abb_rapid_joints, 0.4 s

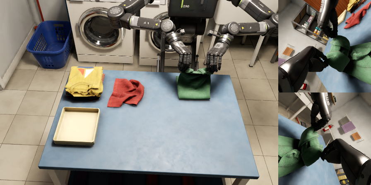R joints 76 45 -78 117 34 -53 32, 527 -79 159, 47 0 -88, 62 71 34, 0, tips 16 48 124, 19 60 125, 3 49 126, -12 48 121, -27 49 110. L joints 74 43 -76 117 33 -55 32, 527 67 159, 47 0 -88, -62 71 -34, 0, tips 17 -45 124, 22 -59 127, 3 -46 124, -13 -47 122, -28 -49 109. Torso joints 287. Base. Camera 1538 -280 1034, -69 -2 -73, -4 100 2
T_ROB_R: MoveAbsJ [75.6,45.2,-78.1,117.4,33.8,-52.6,32.4], vmax, fine, tool0;
T_ROB_R: g_MoveTo 0.0;
T_ROB_R: Set_thumb [15.7,47.8,123.9];
T_ROB_R: Set_index [18.5,60.2,125.1];
T_ROB_R: Set_middle [3.3,49.2,126.4];
T_ROB_R: Set_ring [-12.3,47.7,121.4];
T_ROB_R: Set_little [-27.2,49.4,109.6];
T_ROB_L: MoveAbsJ [74.0,42.7,-76.2,116.8,32.9,-54.8,32.1], vmax, fine, tool0;
T_ROB_L: g_MoveTo 0.0;
T_ROB_L: Set_thumb [17.1,-45.1,123.9];
T_ROB_L: Set_index [22.4,-59.3,126.9];
T_ROB_L: Set_middle [2.7,-46.1,124.0];
T_ROB_L: Set_ring [-12.5,-46.6,121.9];
T_ROB_L: Set_little [-27.5,-49.3,109.2];
Set_torso [286.5];
Set_base [0.0,0.0,0.0];

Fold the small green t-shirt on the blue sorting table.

T_ROB_R: MoveAbsJ [66.7,46.4,-76.4,121.4,10.8,-50.2,38.0], vmax, fine, tool0;
T_ROB_R: Set_thumb [21.7,90.4,95.5];
T_ROB_R: Set_index [20.0,36.0,114.5];
T_ROB_R: Set_middle [5.7,34.2,117.6];
T_ROB_R: Set_ring [-12.3,47.6,121.4];
T_ROB_R: Set_little [-27.1,49.4,109.6];
T_ROB_L: MoveAbsJ [65.6,43.6,-75.3,120.9,10.3,-52.7,37.1], vmax, fine, tool0;
T_ROB_L: Set_thumb [21.6,-87.5,95.2];
T_ROB_L: Set_index [18.6,-28.2,111.5];
T_ROB_L: Set_middle [5.4,-36.9,118.6];
T_ROB_L: Set_ring [-12.5,-47.0,121.9];
T_ROB_L: Set_little [-27.7,-49.5,109.1];
Set_base [0.1,0.0,0.0];
